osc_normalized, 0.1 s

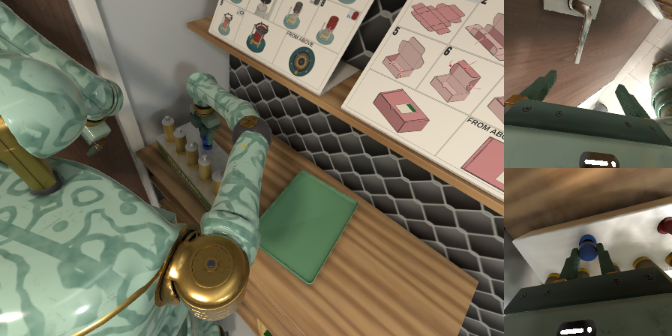R 577 17 119, -1 0 -100, -52 -86 0, 32. L 310 251 283, 2 67 -74, -25 -72 -65, 110. Base. Camera -32 -308 772, 63 15 -76, 32 -94 8

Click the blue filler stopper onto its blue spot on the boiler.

[0.003, -0.003, -0.013, 0.000, 0.000, 0.000, 1.00, 0.000, 0.000, 0.000, 0.000, 0.000, 0.000, -1.00, 0.000, 0.000, 0.000]
